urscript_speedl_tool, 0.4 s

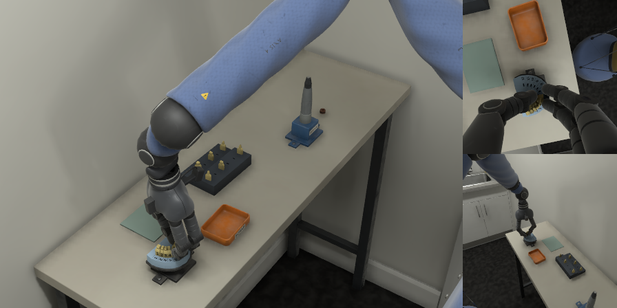R -111 1042 1044, 8 99 9, 62 2 -79, 7, tips 0 -16 176, 15 12 177, -15 15 178. Base. Camera 1126, 0 62 79, 100 0 0

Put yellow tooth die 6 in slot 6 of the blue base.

speedl(in_tool([0.001, 0.001, 0.003, 0.00, 0.00, 0.00]), a=5)
rq_move(244)
set_thumb([0.000, -0.006, 0.002])
set_index([0.000, 0.000, 0.000])
set_middle([0.000, 0.011, 0.004])
set_base([0.000, 0.000, 0.000])
